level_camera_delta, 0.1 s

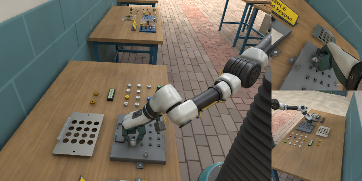R 3 563 481, 1 100 0, -99 1 12, 7, tips 15 31 124, 15 61 125, 7 45 63, -10 42 56, -22 41 51. Base. Camera 608, 1 58 82, 100 -2 0

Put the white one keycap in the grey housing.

R500504500500500500493t502511497i502489497m500500500r500501499l500500501 B500500500
